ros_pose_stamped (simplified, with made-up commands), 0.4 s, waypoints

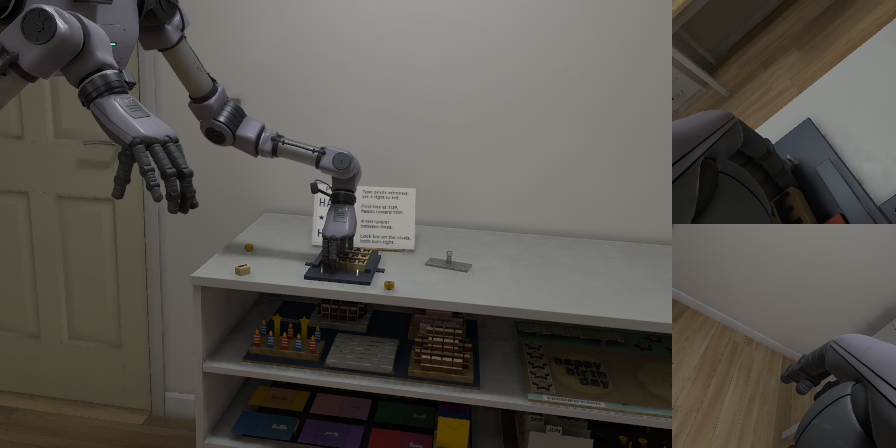R 430 -247 345, 0 0 -100, 100 0 0, 96, tips 15 -12 123, 26 105 124, 5 106 125, -16 106 122, -40 102 103. L 359 501 34, -4 21 -98, -24 95 21, 28, tips 15 -25 124, 22 -67 125, 5 -67 125, -12 -43 55, -28 -40 51. Base. Camera 1031 -959 558, -40 88 -26, 90 42 4
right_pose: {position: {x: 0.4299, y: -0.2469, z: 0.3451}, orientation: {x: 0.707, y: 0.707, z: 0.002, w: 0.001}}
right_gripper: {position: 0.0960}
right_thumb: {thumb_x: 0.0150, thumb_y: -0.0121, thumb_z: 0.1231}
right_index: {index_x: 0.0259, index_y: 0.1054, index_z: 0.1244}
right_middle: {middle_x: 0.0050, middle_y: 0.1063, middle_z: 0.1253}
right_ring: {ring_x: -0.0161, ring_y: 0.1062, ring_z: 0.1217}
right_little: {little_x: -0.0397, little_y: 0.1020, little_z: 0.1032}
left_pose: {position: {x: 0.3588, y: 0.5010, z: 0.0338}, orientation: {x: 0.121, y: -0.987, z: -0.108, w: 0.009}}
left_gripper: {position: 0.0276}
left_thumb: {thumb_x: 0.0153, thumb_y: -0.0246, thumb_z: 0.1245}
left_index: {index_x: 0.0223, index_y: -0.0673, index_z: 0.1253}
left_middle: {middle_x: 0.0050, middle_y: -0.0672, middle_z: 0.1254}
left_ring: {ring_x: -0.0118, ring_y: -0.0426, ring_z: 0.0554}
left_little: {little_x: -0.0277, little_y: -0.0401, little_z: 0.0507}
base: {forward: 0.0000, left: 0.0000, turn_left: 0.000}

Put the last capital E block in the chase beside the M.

left_pose: {position: {x: 0.3607, y: 0.5017, z: 0.0328}, orientation: {x: 0.121, y: -0.987, z: -0.107, w: 0.009}}
left_gripper: {position: 0.0296}
left_thumb: {thumb_x: 0.0155, thumb_y: -0.0234, thumb_z: 0.1242}
left_index: {index_x: 0.0223, index_y: -0.0686, index_z: 0.1252}
left_middle: {middle_x: 0.0050, middle_y: -0.0683, middle_z: 0.1254}
left_ring: {ring_x: -0.0116, ring_y: -0.0427, ring_z: 0.0553}
left_little: {little_x: -0.0275, little_y: -0.0402, little_z: 0.0507}
base: {forward: -0.0001, left: 0.0001, turn_left: 0.000}
